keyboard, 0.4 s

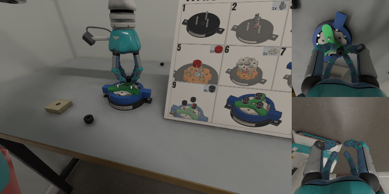R 209 570 -512, -1 100 -1, -87 -1 -49, 30, tips 0 -22 123, 21 0 123, 0 22 123, -21 0 123. L -54 135 309, 0 100 0, -80 0 60, 26, tips 0 20 123, 20 0 123, 0 -20 123, -20 0 123. Base. Head 34 34. Camera 1021, 0 57 82, 100 0 0

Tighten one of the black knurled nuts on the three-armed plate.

L> q8 x1 thumb 0 -2 0 index -2 0 0 middle 0 2 0 ring 2 0 0
